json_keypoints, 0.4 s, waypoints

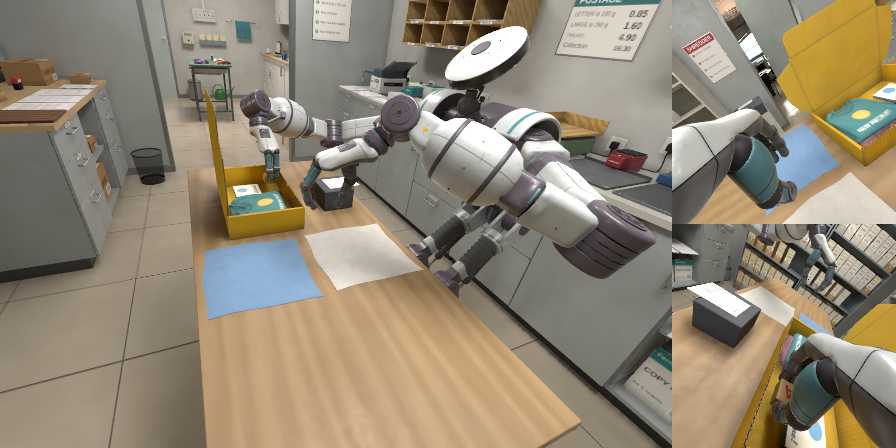R 808 -216 71, -1 4 -100, 3 100 4, 35, tips 22 31 153, 29 86 154, 6 87 154. L 774 219 178, 13 -9 -99, -98 14 -14, 43, tips 21 -26 153, 30 -90 155, 5 -90 155. Base. Camera 1046 850 525, -37 -77 -52, -92 39 7
{"right": {"points": [809.2, -221.0, 191.1, 807.5, -243.3, 70.1, 809.4, -188.9, 72.3], "thumb": [21.9, 31.3, 152.9], "index": [29.4, 85.7, 154.4], "middle": [5.9, 86.8, 153.7]}, "left": {"points": [757.8, 229.4, 296.8, 742.9, 223.4, 173.8, 804.9, 214.8, 182.9], "thumb": [21.0, -26.0, 153.3], "index": [30.1, -89.7, 154.8], "middle": [5.5, -89.6, 154.9]}, "base": [0.0, 0.0, 0.000]}

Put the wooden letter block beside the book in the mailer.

{"right": {"points": [809.3, -218.9, 157.9, 808.3, -234.0, 37.2, 808.5, -194.0, 38.8], "thumb": [24.5, 52.3, 147.8], "index": [29.1, 70.6, 150.5], "middle": [6.1, 80.6, 151.9]}, "left": {"points": [758.0, 229.6, 296.6, 743.0, 223.6, 173.6, 805.1, 214.9, 182.7], "thumb": [21.3, -26.5, 153.3], "index": [30.1, -90.4, 154.8], "middle": [5.6, -88.9, 154.9]}, "base": [0.0, 0.1, 0.000]}
